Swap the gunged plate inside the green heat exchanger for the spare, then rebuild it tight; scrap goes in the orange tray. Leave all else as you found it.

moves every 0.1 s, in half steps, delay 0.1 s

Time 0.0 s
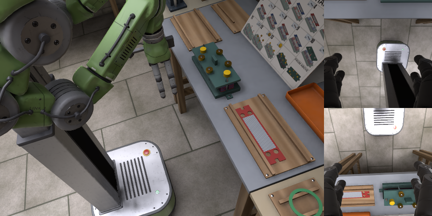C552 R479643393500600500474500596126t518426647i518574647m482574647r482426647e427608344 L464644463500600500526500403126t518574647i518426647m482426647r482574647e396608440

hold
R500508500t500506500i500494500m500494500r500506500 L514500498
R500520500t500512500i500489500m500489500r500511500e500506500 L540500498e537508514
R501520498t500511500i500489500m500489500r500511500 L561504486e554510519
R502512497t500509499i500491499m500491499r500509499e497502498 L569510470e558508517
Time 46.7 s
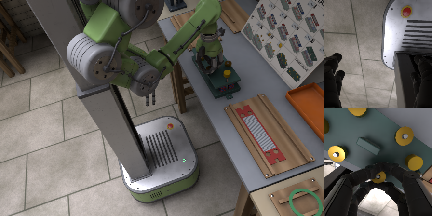C552 R521680433500600500577500436000t520504641i518510647m482501643r482493646e463632385 L439770489473596505527512405126t518574647i518426647m482426647r482574647e407650486

Rt499483506i500504500m500514504r500492501
Rt499486505i500505500m500514504r500491502
Rt499493502m500510503r500494502
Rt500498500i500502500m500503500
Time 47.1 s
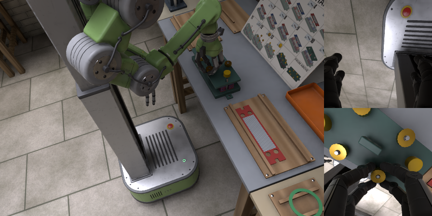C552 R521680433500600500578500438010t519487647i518513647m482512646r482488646e463631385 L439770489473596505527512405126t518574647i518426647m482426647r482574647e407650486

Rr500499500
Rt500501500m500499500
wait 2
R501494498500548500500
R501490498500598500500
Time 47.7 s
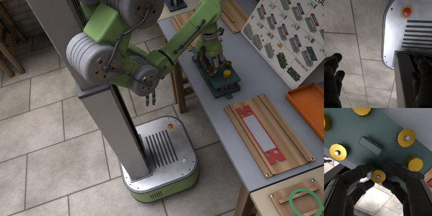C552 R521680433500600500576500436013t519486647i518515647m482515647r482485647e463631385 L439770489473596505527512405126t518574647i518426647m482426647r482574647e407650486

R500492500500622500500
R500496500500624500500
R500498500500624500500
R500500500500624500500
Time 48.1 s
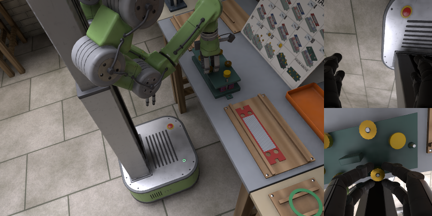C552 R521678433500600500501500400013t519486647i518515647m482515647r482485647e464635385 L439770489473596505527512405126t518574647i518426647m482426647r482574647e407650486

R500500500500624500500
R500500500500622500500e505512504
R500500500500624500500e502500501
R500500500500624500500e502498501
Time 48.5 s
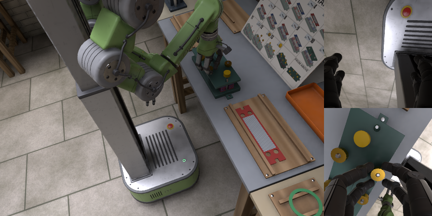C552 R521678433500600500423500437013t519486647i518515647m482515647r482485647e465640386 L439770489473596505527512405126t518574647i518426647m482426647r482574647e407650486

R500500500500624500500e502500501
R500500500500622500500e502502501
R500504500500624500500e500500500
R500508500500624500500t500503500i500497500m500496500r500503500e500500500
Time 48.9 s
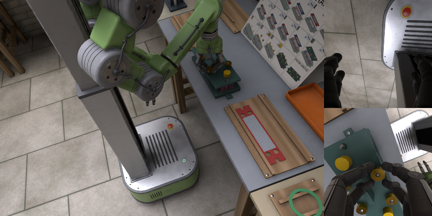C552 R521679433500600500405500532013t519486647i518515647m482515647r482485647e465640386 L439770489473596505527512405126t518574647i518426647m482426647r482574647e407650486

R500508500500624500500t500505500i500495500m500494500r500505500e500502500
R501506498500616500500t500505500m500494500r500505500e500502500
R501504498500574500500t500505500i500495500m500494500r500506500
R500502500500520500500t500505500i500495500m500494500r500506500
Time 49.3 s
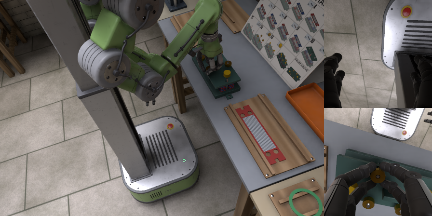C552 R521680433500600500450500587004t519490647i518511647m482510647r482490647e465640386 L439770489473596505527512405126t518574647i518426647m482426647r482574647e407650486

R500500500500456500500t500507497i500490496m500490495r500510496
R498500499500406500500t500520488i500471482m500471481r500528482
R500500500500380500500t500531479i500458468m500457466r500542467
R500500500500374500500t499533475i500456461m500456460r500544461
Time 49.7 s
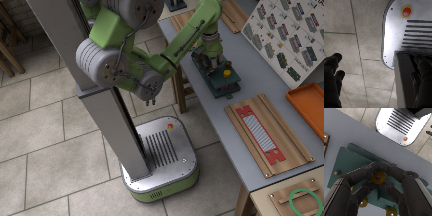C552 R521680433500600500414500551000t520498644i518503643m482502644r482496644e464637385 L439770489473596505527512405126t518574647i518426647m482426647r482574647e407650486

R501500498500376500500t498531477i500458465m500457463r500543463
R501500498500376500500i500458464m500458463r500544461
R501498498500378500500
R503498500500378500500e500490500
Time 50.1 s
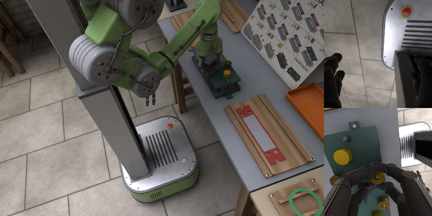C552 R521680433500600500403500476000t520497645i518503643m482501644r482496645e464634385 L439770489473596505527512405126t518574647i518426647m482426647r482574647e407650486

R503498500500376500500t498532476e502504501 Le504496501
R503500500500376500500
R502500501502376501500i500459465e500498500
R502500501500376500500e502502501
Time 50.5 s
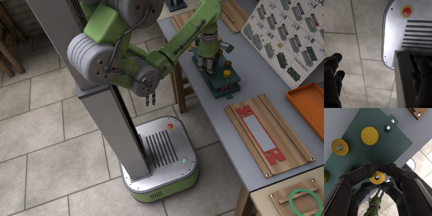C552 R521680433500600500458500409000t520497645i518503643m482501644r482495645e463632385 L439770489473596505527512405126t518574647i518426647m482426647r482574647e408650486

R502498501500376500500e502504501
R502498501500376500500e502500501
R502498501500376500500e502500501
R500498503500384500500t498531476i500460466m500459464r500544462
